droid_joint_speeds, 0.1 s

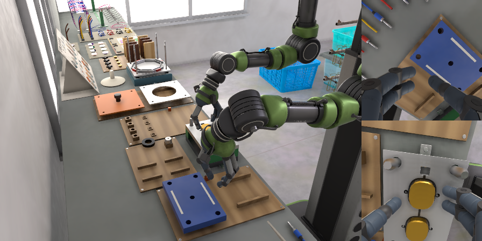R joints -2 -10 106 9 -57 167, 464 -194 97, -1 0 -100, -98 -22 1, 58, tips 0 -38 145, 12 38 146, -12 37 147. L joints 1 15 89 33 -80 125, 597 169 166, 0 0 -100, 58 -82 0, 18, tips 0 18 145, 12 -17 146, -12 -17 146. Torso joints 784. Base. Camera 888 746 737, -28 -81 -52, -94 34 -3

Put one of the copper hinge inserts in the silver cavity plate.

[0.22, 0.05, 0.19, 0.13, -0.28, -0.19, 0.56, 0.000, 0.000, 0.000, 0.000, 0.000, 0.000, 0.000, -0.009, 0.000, 0.00, 0.00, 0.00, 0.00, 0.00, 0.00, 0.85, 0.000, 0.000, 0.000, 0.000, 0.000, 0.000, 0.000, 0.000, 0.000, 0.000, 0.000, 0.000, 0.00]
